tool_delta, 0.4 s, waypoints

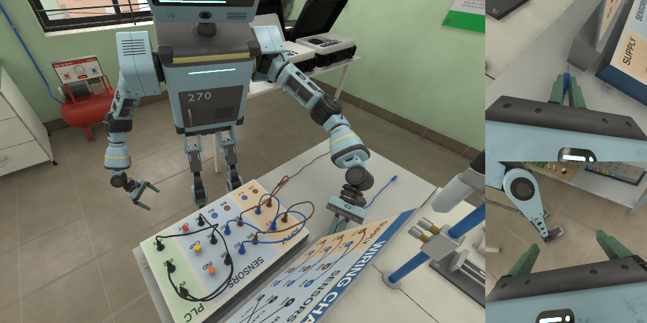R -478 1031 767, 68 73 -6, -14 5 -99, 110. L 313 661 356, -41 65 -65, -85 0 53, 12. Base. Camera 1512, 2 69 73, 100 -3 0

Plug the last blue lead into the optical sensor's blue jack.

R500500500 L522554451504495535488 B500500500
